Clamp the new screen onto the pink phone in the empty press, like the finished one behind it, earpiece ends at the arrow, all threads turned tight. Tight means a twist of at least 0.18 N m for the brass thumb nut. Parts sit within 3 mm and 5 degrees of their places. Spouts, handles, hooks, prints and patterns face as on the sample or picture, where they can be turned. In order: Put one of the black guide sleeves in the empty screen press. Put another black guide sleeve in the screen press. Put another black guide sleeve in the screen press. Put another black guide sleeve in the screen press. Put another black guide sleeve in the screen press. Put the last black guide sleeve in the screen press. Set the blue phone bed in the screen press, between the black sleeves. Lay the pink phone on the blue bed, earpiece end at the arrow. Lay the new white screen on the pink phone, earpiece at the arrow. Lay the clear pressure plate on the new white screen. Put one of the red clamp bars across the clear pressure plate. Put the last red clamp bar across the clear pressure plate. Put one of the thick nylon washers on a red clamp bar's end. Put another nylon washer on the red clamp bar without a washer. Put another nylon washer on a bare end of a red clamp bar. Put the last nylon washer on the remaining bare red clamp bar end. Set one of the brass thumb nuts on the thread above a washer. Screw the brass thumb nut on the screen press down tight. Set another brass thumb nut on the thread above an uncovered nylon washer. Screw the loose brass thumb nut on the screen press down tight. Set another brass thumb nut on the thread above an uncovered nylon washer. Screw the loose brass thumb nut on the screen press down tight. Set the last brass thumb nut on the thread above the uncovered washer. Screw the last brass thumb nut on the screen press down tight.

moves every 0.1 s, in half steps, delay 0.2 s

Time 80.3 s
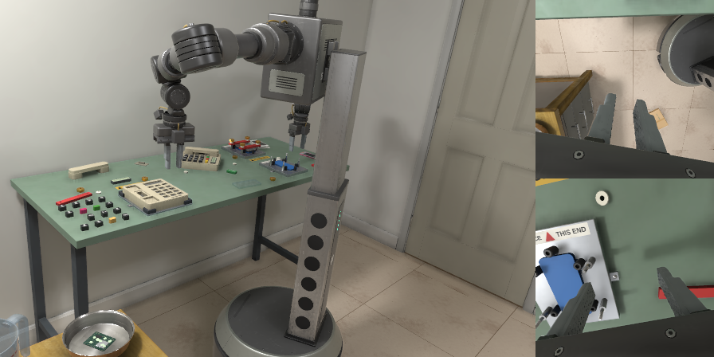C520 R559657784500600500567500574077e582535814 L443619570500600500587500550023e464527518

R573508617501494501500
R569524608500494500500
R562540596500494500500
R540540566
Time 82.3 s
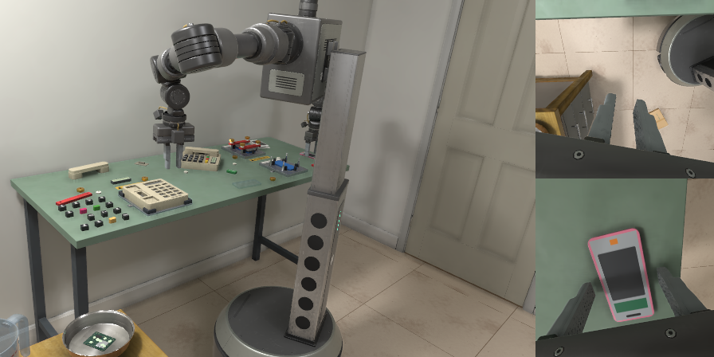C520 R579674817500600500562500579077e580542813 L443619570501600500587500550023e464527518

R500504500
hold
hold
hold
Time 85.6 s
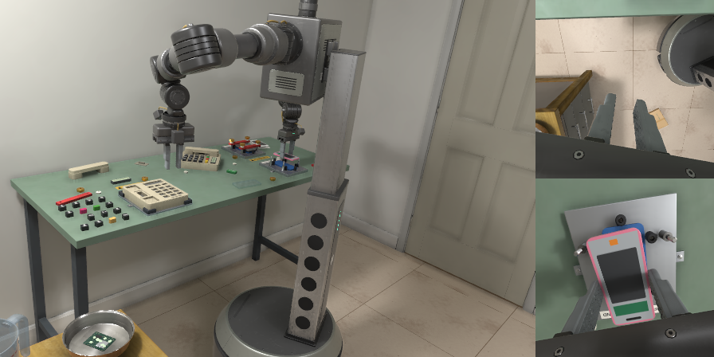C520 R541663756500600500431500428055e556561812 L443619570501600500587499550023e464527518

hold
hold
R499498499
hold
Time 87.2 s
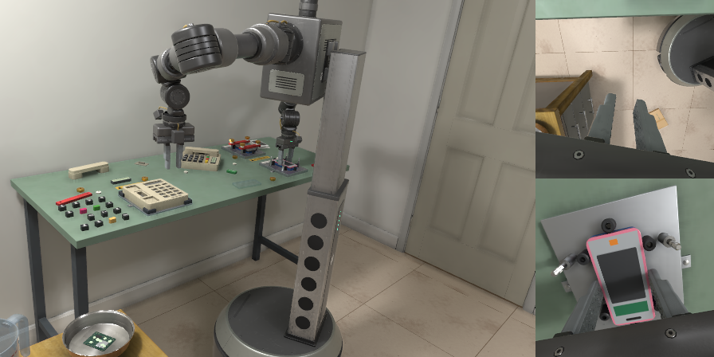C520 R541669756500600500429500429055e555564810 L443619570501600500587500550023e464527518

hold
hold
R500502500499500501511
hold
hold
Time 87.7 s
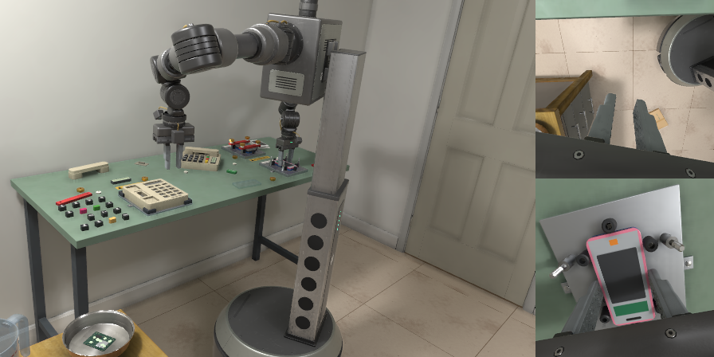C520 R541670756500600500429500429055e556564810 L443619570501600500587499550023e464527518

R500502500500500500500
hold
hold
R500492497
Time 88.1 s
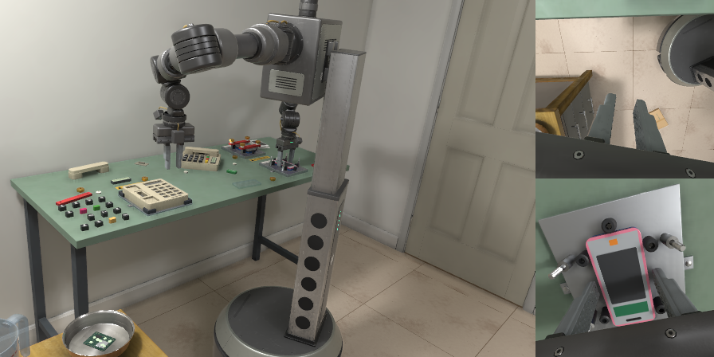C520 R541670756500600500429500429066e556564810 L443619570501600500587500550023e464527518

R500482500
R499458504
R496438513
R485432538500502500500
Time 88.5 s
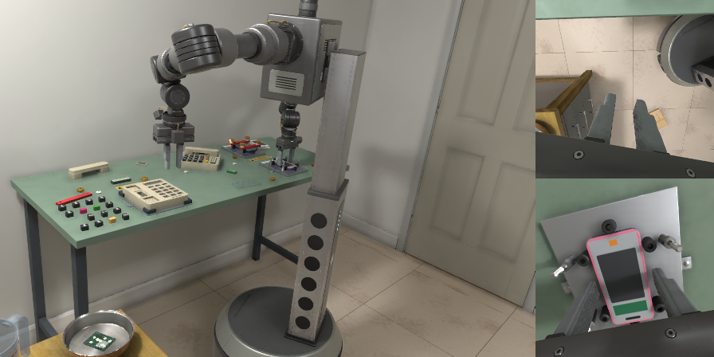C520 R541668756500600500429500429066e556562811 L443619570501600500587499550023e464527518

R474444568500504500510
R464466600500506500500
R458484621500506500500e529434513
R453496633500508500500e522448509
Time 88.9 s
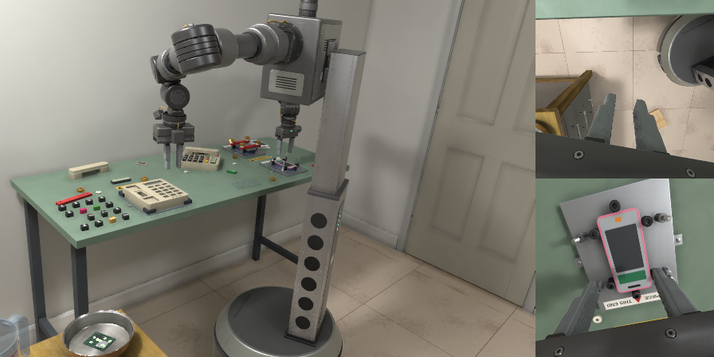C520 R538656765500600500428500431072e562549815 L443619570501600500587499550023e464527518

R451500636500508500500
R452500634501508499500
R453498633501506499500
R450498633500506500500
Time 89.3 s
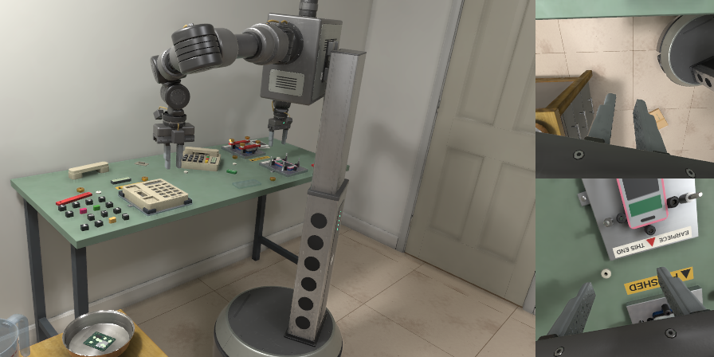C520 R529655791500600500424499434076e565541817 L443619570501600500587500550023e464527518

R451500636501508501500
R452506631501508501500
R453514630501508501500
R456534624501506499500
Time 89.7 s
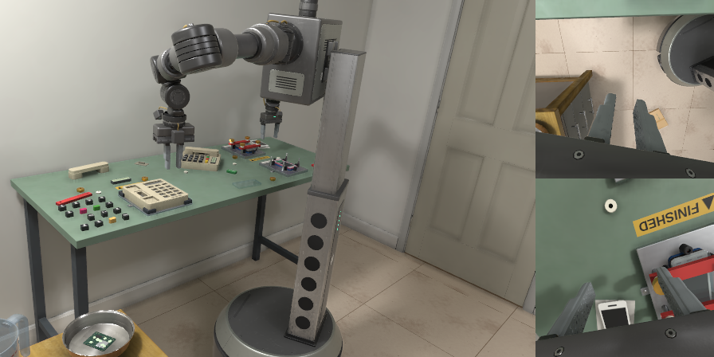C520 R519655817500600500421500438076e561541817 L443619570501600500587500550023e464527518

R462550608501506499500e410546486
R471548574
R482532543
R495516517
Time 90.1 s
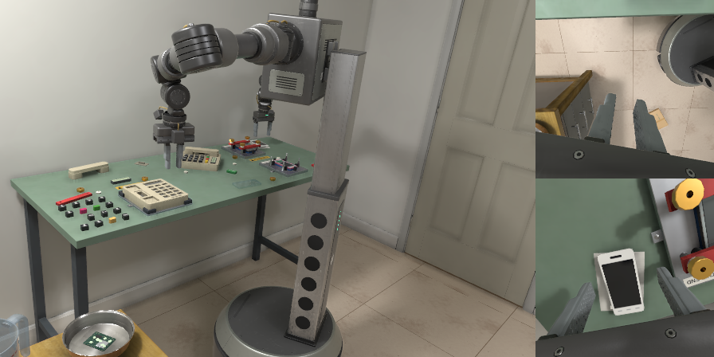C520 R511662840500600499419499442076e545549815 L443619570500600500587500550023e464527518

hold
hold
hold
hold
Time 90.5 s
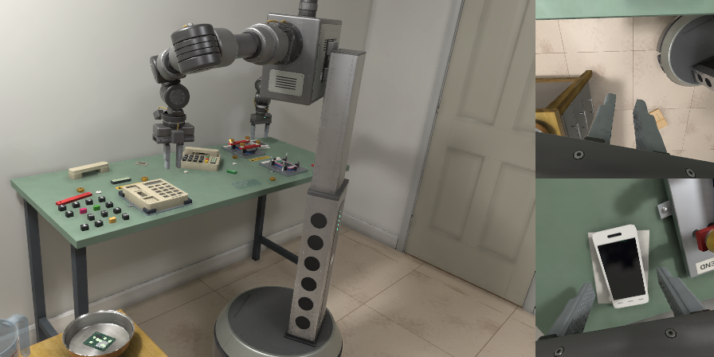C520 R509665844500600500419500442076e542551814 L443619570500600500587500550023e464527518

R500508500500502500500
R503516500
R503524500
R503526500
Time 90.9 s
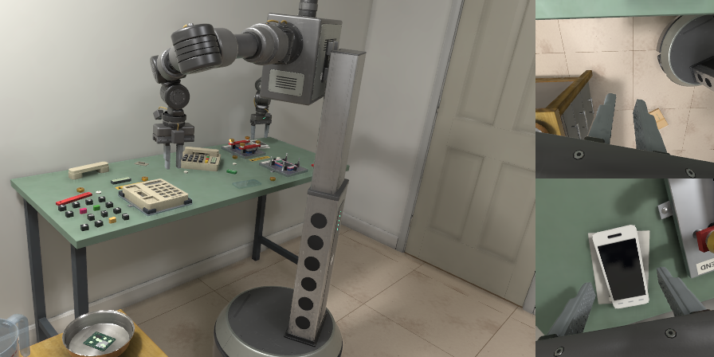C520 R509666844500600500418500442076e542552814 L443619570501600500587499550023e464527518

R501526501
R500522500500500500488
R500518500
R500512500
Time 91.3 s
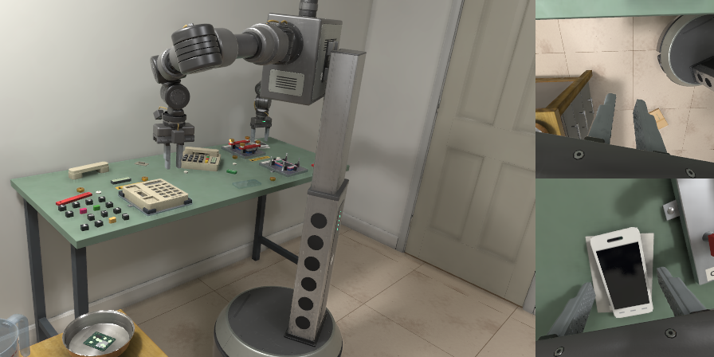C520 R510671844500600500418500442076e540557812 L443619570501600500587500550023e464527518

hold
hold
hold
hold
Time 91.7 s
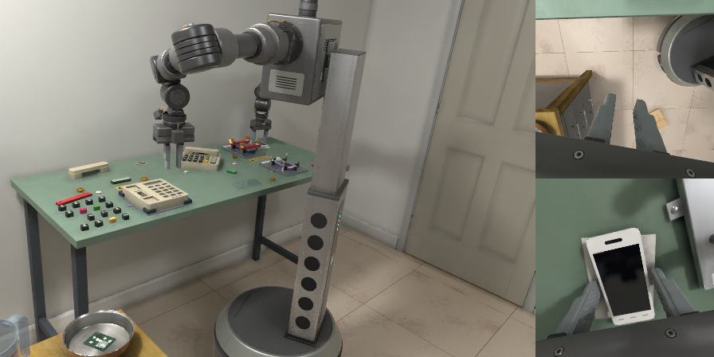C520 R510673844500600500418500442064e539558811 L443619570501600500587500550023e464527518

hold
R500500500500500500489
hold
hold
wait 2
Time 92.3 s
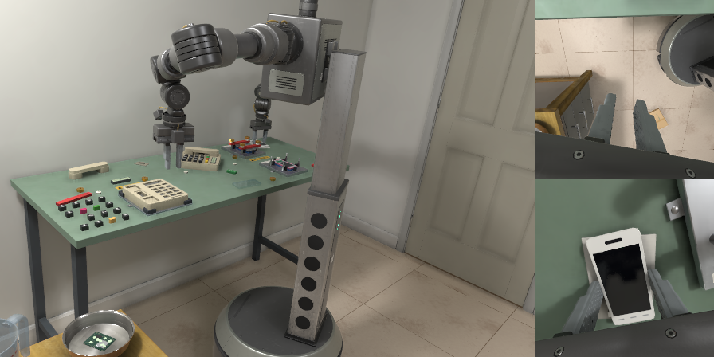C520 R510673844500600500418500443055e539558811 L443619570501600500587500550023e464527518

R500500500500500500497
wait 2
R500492500
R501480499500498500500
R505456488500488500500
R508434473500472500500
R521424446500442500500
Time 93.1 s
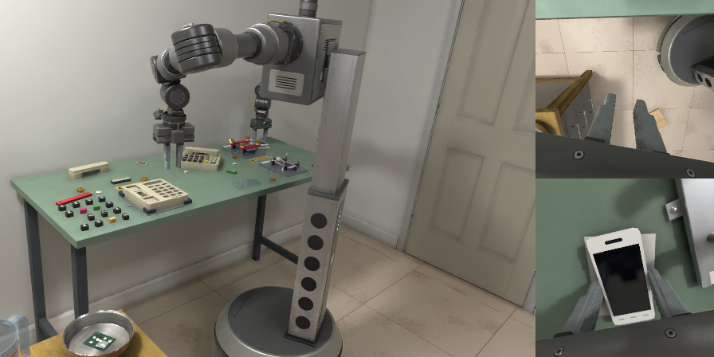C520 R510669843500600500420500440055e541554813 L443619570501600500587499550023e464527518

R528432421500416500500
R535456405500400500500e562448512
R534478399500392500500e546464506
R536494398499388499500
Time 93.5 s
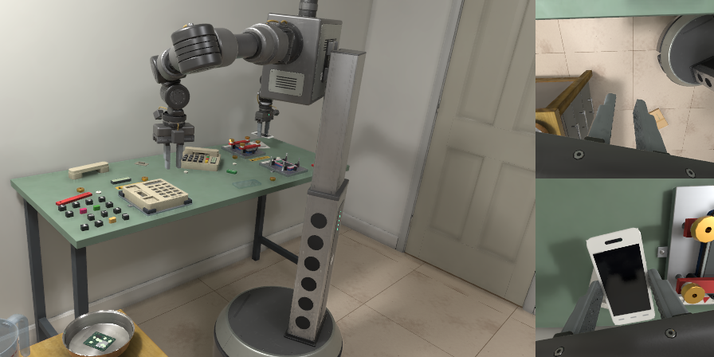C520 R515656830500600501459501409055e555541817 L443619570500600500587500550023e464527518

R536498398497388500500
R537500399497390500500
R537500396500390500500
R537500396500390500500
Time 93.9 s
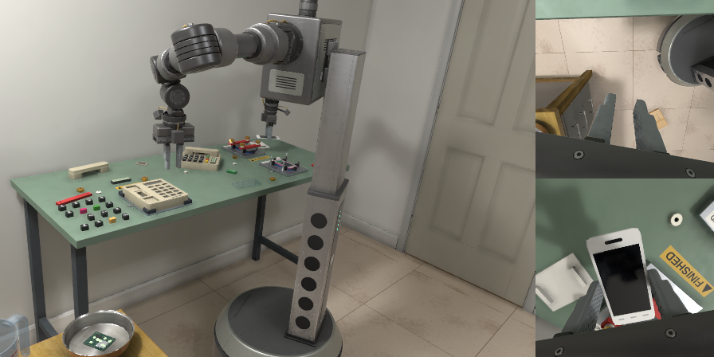C520 R522655809500600500533500406055e562539817 L443619570501600500587499550023e464527519

R536500398500390500500e499508499
R536500398499388499500e492510500
R536500398499388499500e493520499
R537500399500390500500e488530495
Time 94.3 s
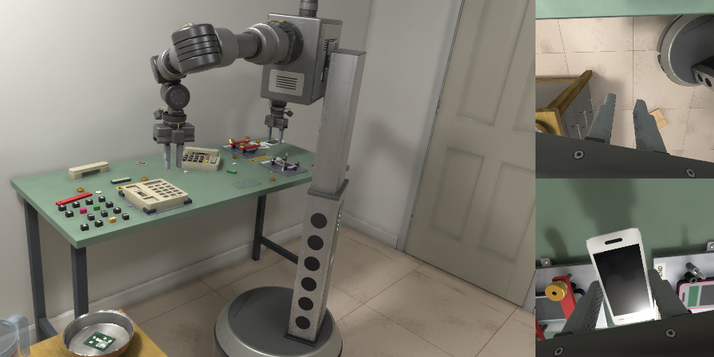C520 R529655789500600501589500455055e562540817 L443619570501600500587500550023e464527518

R536502400499390501500e477534493
R536508398497390500500
R533518403499396499500
R528538421500414500500
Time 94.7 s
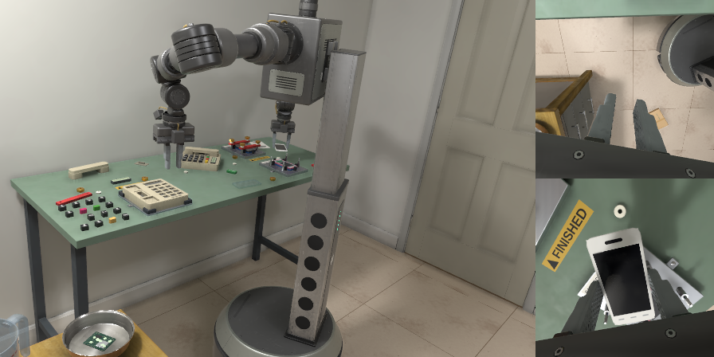C520 R536656769500600500596500529055e558547816 L443619570500600500587500550023e464527518

R520552442500436500500e488570478
R514548467500464500500e499552483
R506532487499484501500
R501514499
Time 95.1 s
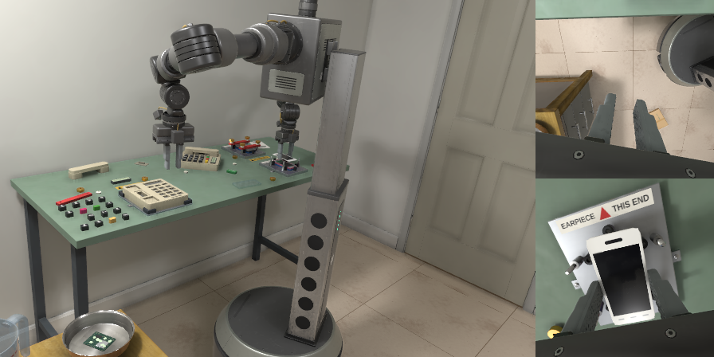C520 R541664756500600500572500569055e553560812 L443619570501600500587499550023e464527518

hold
hold
R500500500
R500504500
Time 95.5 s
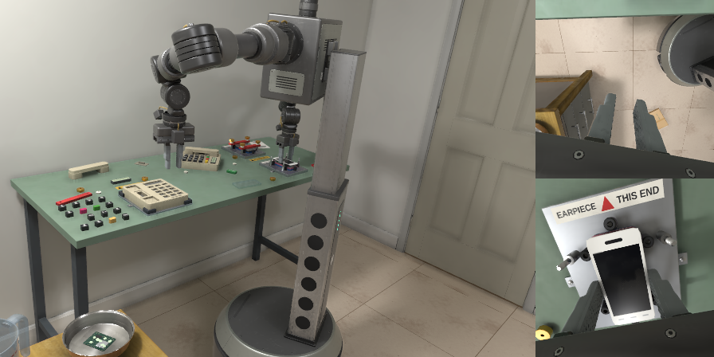C520 R541666756500600500571500570055e554561811 L443619570501600500587500550023e464527518

R500506500
R500508500
R500510500
R500510500
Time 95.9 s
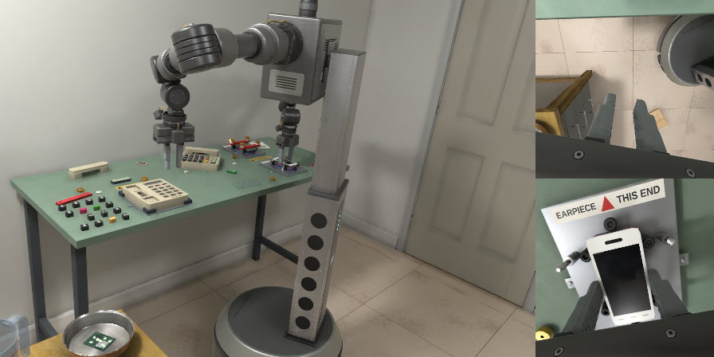C520 R541667756500600500571501570055e553561811 L443619570501600500587500550023e464527518

R500510500
hold
R500500500
hold
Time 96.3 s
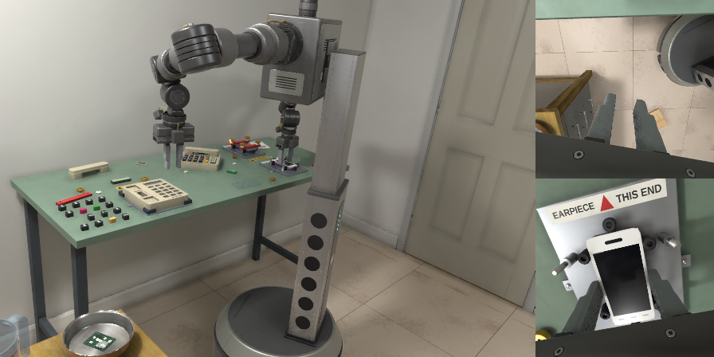C520 R541669756500600500571500570055e553562811 L443619570501600500587499550023e464527518

hold
hold
hold
hold
R500500500500500500511
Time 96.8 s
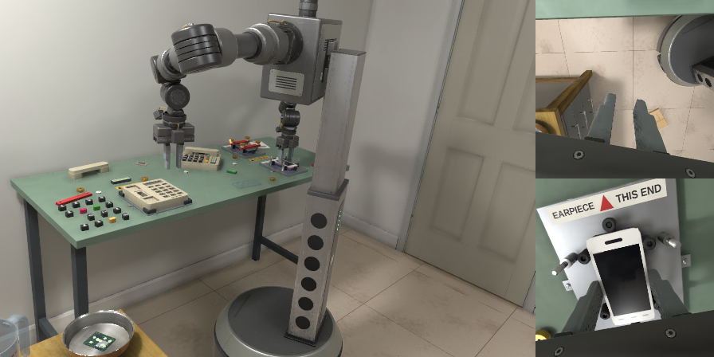C520 R541669756500600500571500570055e553562811 L443619570501600500587499550023e464527518

hold
R499500501
hold
hold
hold
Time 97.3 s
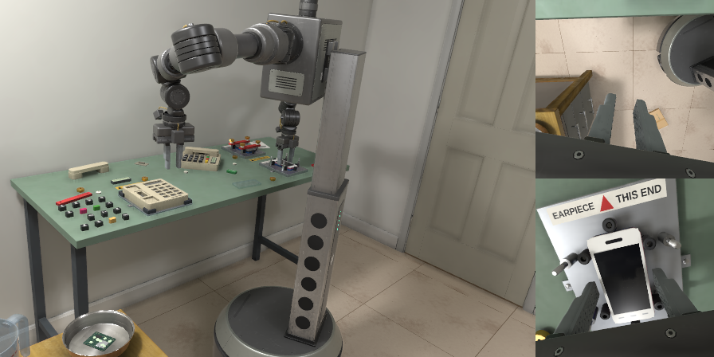C520 R541669756500600500571500570066e553562811 L443619570501600500587500550023e464527518

R494490497500498500500
R481478494500492500500
R444456485500476500500
R406442472500460500510
R377446457501444499500
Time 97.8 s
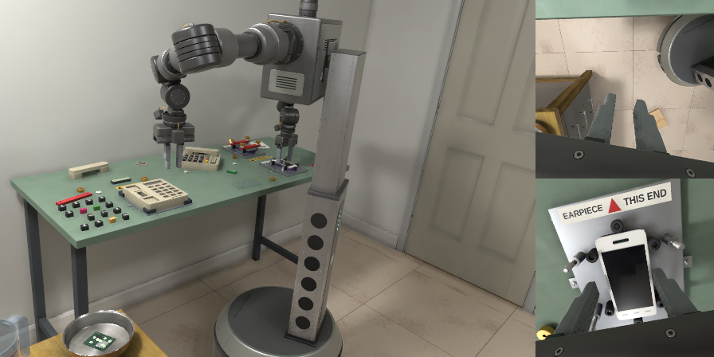C520 R537664755499600500566501575066e549561811 L443619570500600500587500550023e464527519

R368464440501434499500e306504441
R377484424501428499500e309506419
R395494411501428499500e332512405
R417498398501428501500e355518392
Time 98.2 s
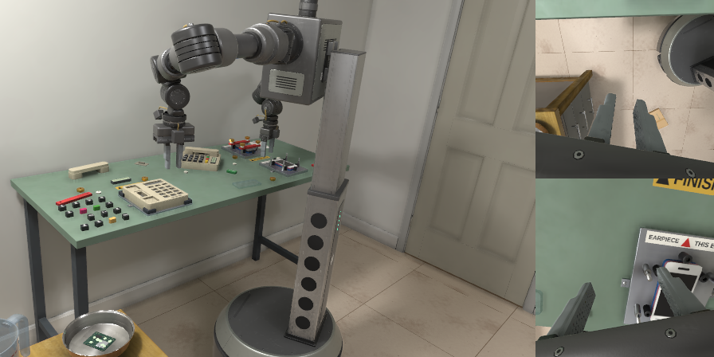C520 R512657744500600499530501596076e515562802 L443619570501600500587499550023e464527518

R434498385501428501500e369522377
R456500372500430500500e382522362
R473506363500430500500
R492522356500434500500
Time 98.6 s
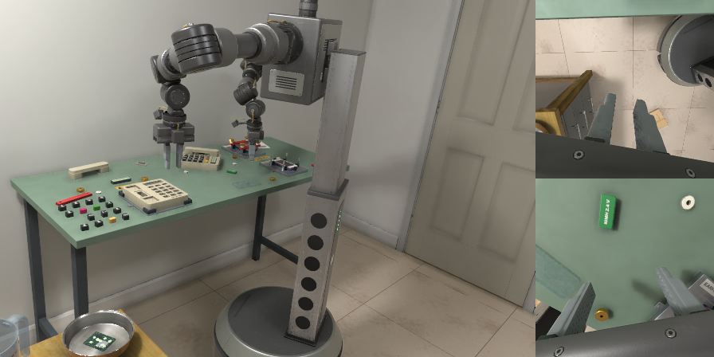C520 R498657722500600500481500598076e488566778 L443619570500600500587500550023e464527519

R507538364500442500500
R513540399500458500500
R511532440499474501500
R504518477
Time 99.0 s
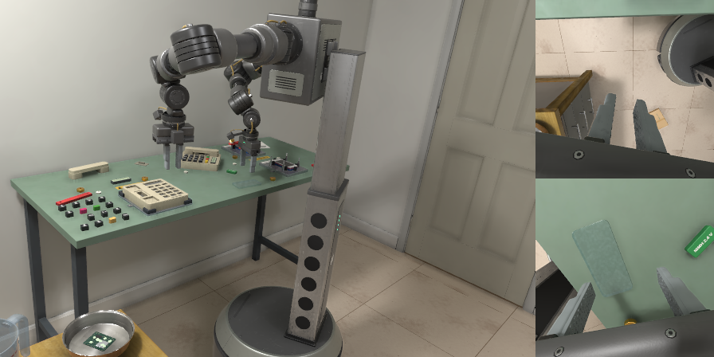C520 R498663696500600501444500583076e478574750 L443619569501600500587499550023e464527518

hold
R500500500
hold
hold
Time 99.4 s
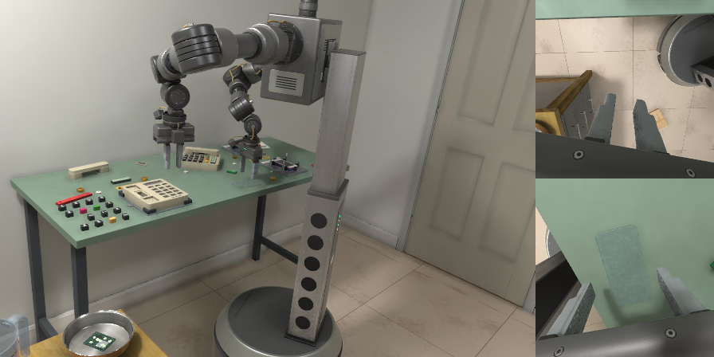C520 R499665693500600500440500580076e478576747 L443619570501600500587500550023e464527518

hold
R500510503
R500522503
R500530503
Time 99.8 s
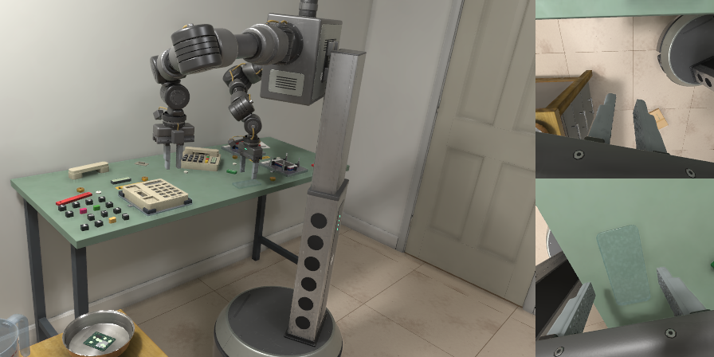C520 R499665693499600500440500580076e478577747 L443619570501600500587499550023e464527518

R499534501
R500532500
R500528500
R500520500
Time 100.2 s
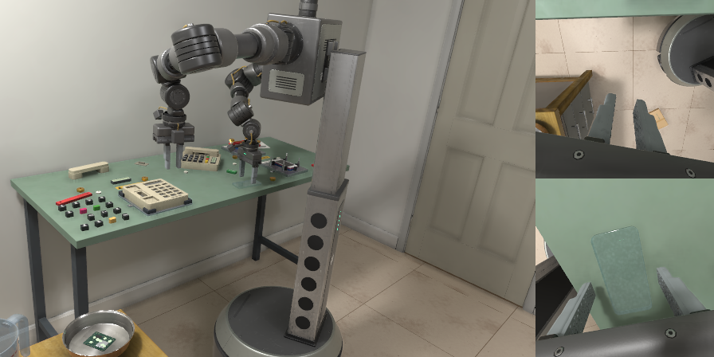C520 R499672693500600500440500580076e481580748 L443619570501600500587499550023e464527518

R500512500500500500474
R501508501
hold
hold
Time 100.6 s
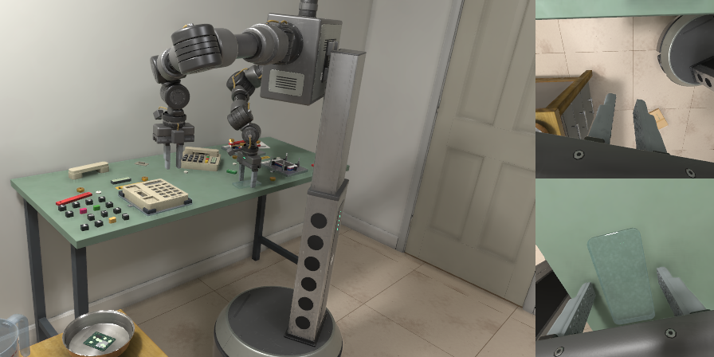C520 R499675693500600500440500580068e482582748 L443619570501600500587499550023e464527518

R500500500
hold
hold
R500500500500500500493
R500500500500500500504
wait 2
R500492500
R500482503500502500500
R495456520500508500500
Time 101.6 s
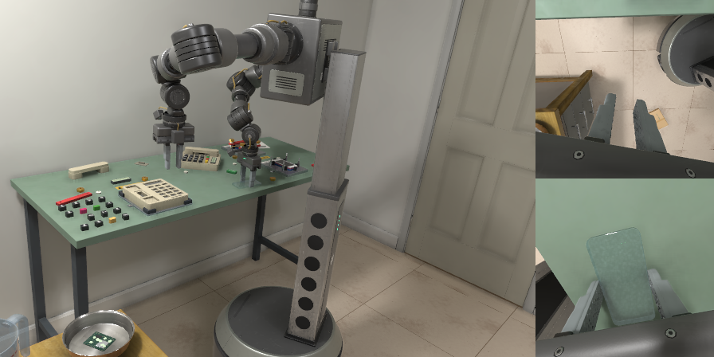C520 R499675693500600500440500580055e482582748 L443619570501600500587499550023e464527518

R494434546500518500500e481452542
R490424585500534500500
R492428619501550499500
R503450637501562499500
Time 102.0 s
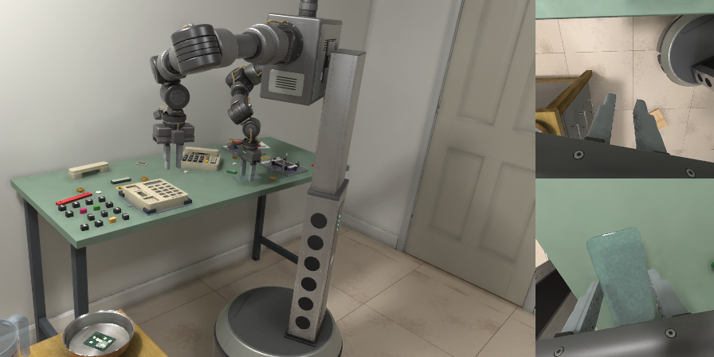C520 R498665699499600500447500585055e480574757 L443619570501600500587499550023e464527518

R516472638500566500500
R535490628500568500500
R551498616500566500500e613474623
R571500604500568500500e623478608
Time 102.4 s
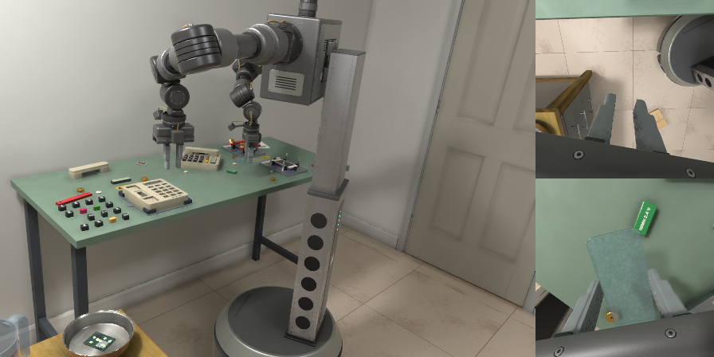C520 R499656725500600500486500599055e493565785 L443619570501600500587499550023e464527518

R583500593500568500500
R603500579500566500500
R616500569500564500500
R623504554500560500500
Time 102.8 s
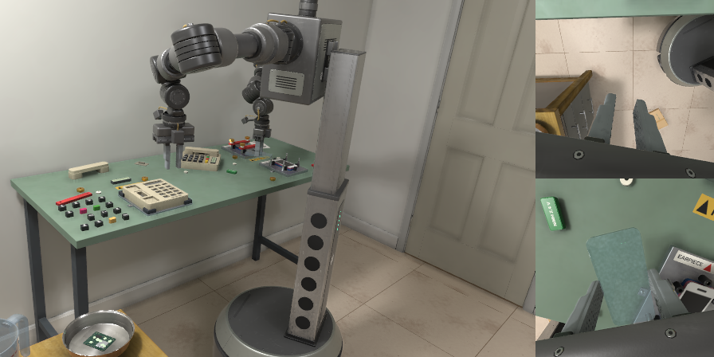C520 R513656745500600500533500594055e520561804 L443619570501600500587499550023e464527518

R617510541500554500500
R588526525500538500500
R550542513500520500500
R520544505500508500500
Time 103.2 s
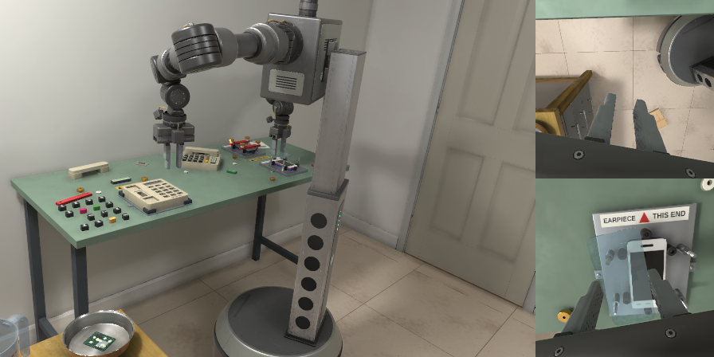C520 R537658755500600500567500574055e551558812 L443619570500600500587500550023e464527518

R503532500
R499516499
hold
hold
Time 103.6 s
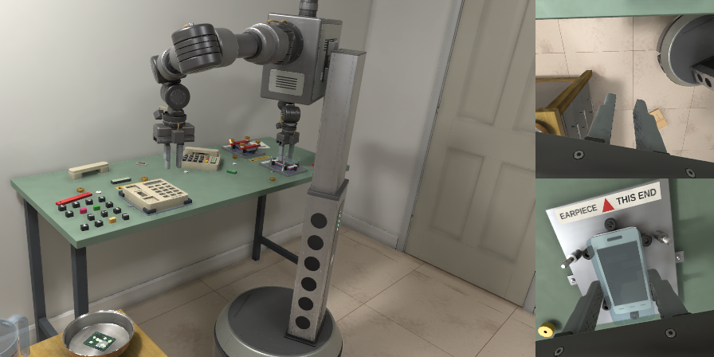C520 R541665756500600500571500570055e555561811 L443619570501600500587499550023e464527518

hold
hold
hold
R500504500
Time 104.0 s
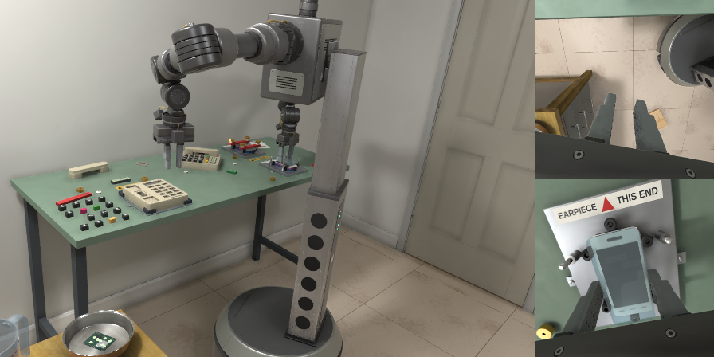C520 R541665756500600500571500570055e555561811 L443619570500600500587500550023e464527519

R501506499e493502499
R501508499
R500508500
R500510500
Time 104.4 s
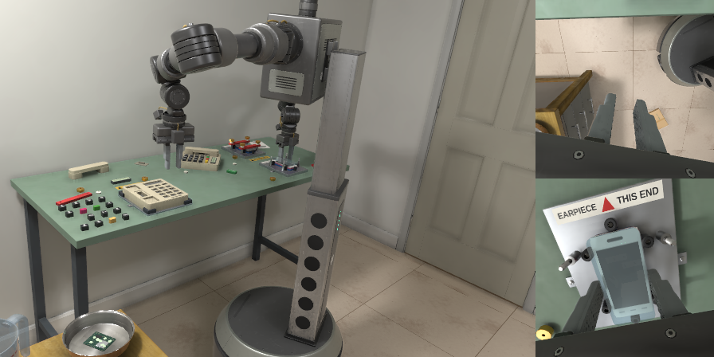C520 R541666756500600500571500570055e554561811 L443619570501600500587500550023e464527519

R500508500
hold
hold
R501502501500502500511
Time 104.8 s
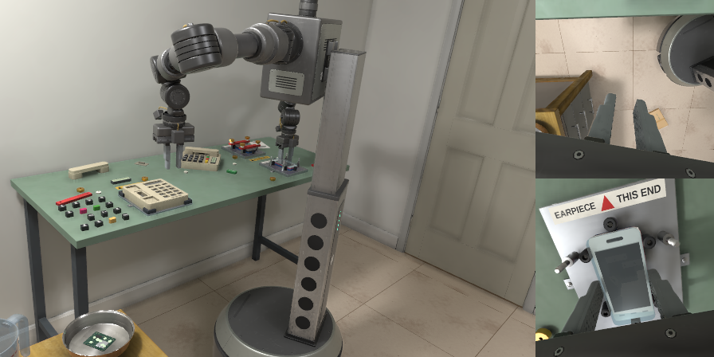C520 R541668756500600500571500570055e554562811 L443619570501600500587499550023e464527518

hold
hold
hold
hold
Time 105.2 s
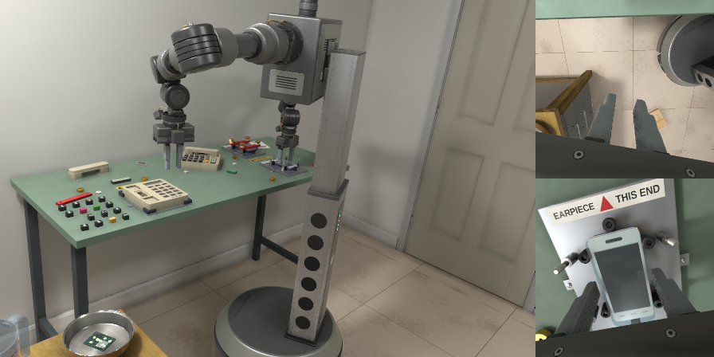C520 R541668756500600500572500570066e554562811 L443619570501600500587499550023e464527518

hold
R500492500
R497482500
R483458501500504500500
R463436502500510500500
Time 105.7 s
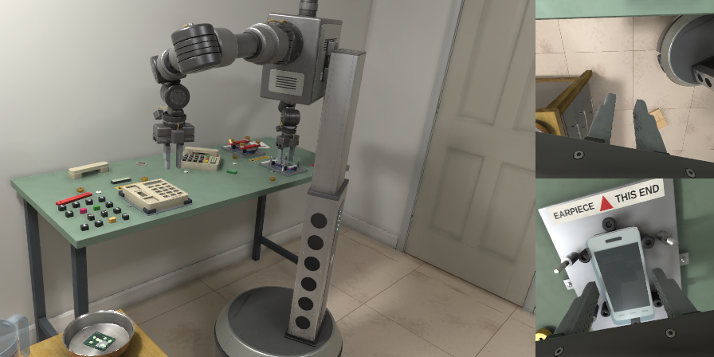C520 R541666756500600500572500570066e554561811 L443619570501600500587500550023e464527518

R428414502500520500500
R394404507500530500475e384450503
R369398511501536499500e361434499
R361398514501540499500e369420490
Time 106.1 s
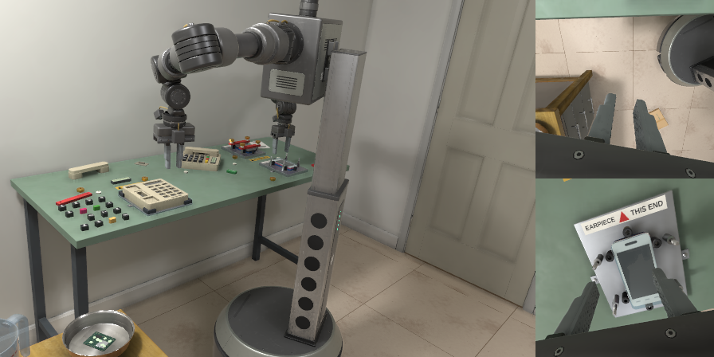C520 R528651756499600499580501560065e542554813 L443619570500600500587500550023e464527519

R358398512501540499500e383408486
R359400510501540499500e401408481
R359410510501540499500
R363428509501540499500
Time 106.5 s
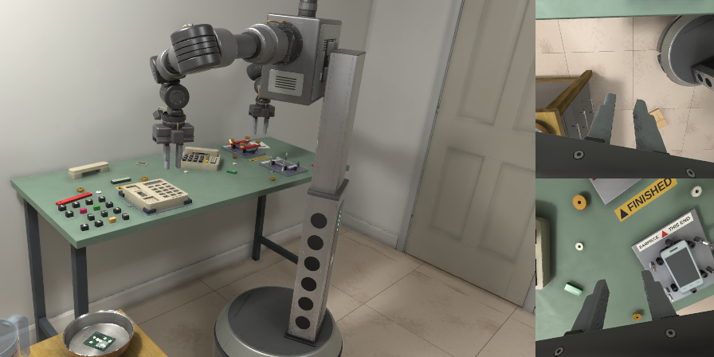C520 R501631759499600500593501537041e519537811 L443619570501600500587499550023e464527518

R372456508500538500500
R386478507500534500500
R420494506500522500500
R455498502500512500500
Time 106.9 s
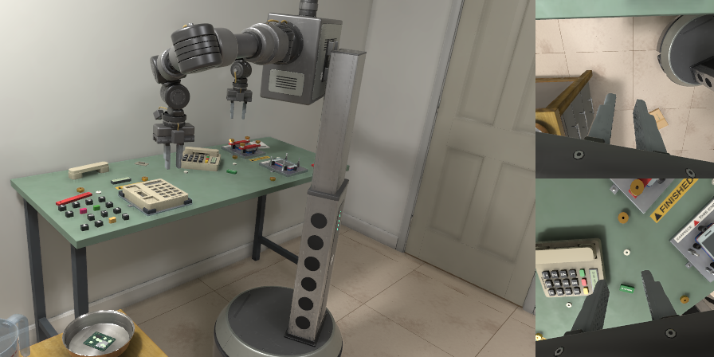C520 R475621760500600500599500511041e507528806 L443619570501600500587499550023e464527519

R485500502
hold
R501500501
R500500500
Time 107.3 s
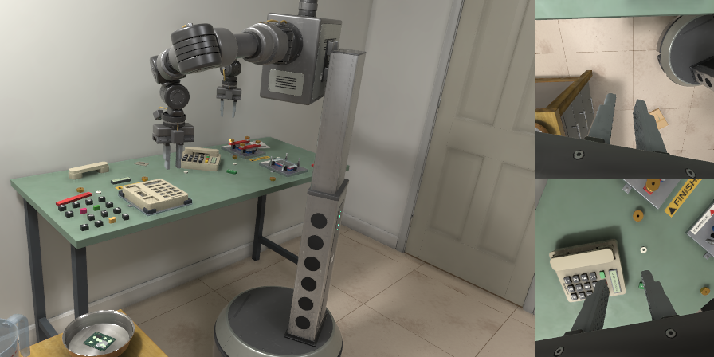C520 R469621761501600500600499506041e504528804 L443619570501600500587500550023e464527519

hold
B500500498
B499500491
B498500481
B496500470
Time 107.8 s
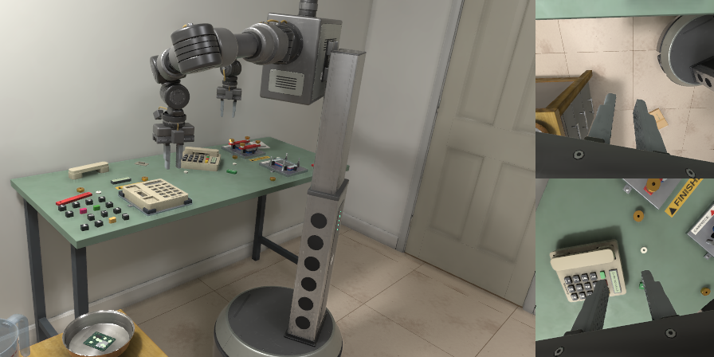C520 R470621761500600500600500506041e505528804 L442619570501600500587499550023e463527519

R503500503 L500498503 B495500461
B495500453
R503500502 L500498503 B494500445
R502500501500502500500 B493500439
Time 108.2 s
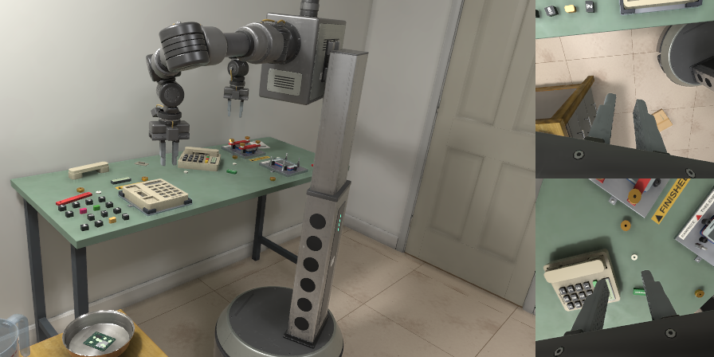C520 R482621767500600500600500496041e524528807 L436619580501600500591499541023e449527529

B492500433
L502500501 B491501427
B491501423
R504500502 B491501421
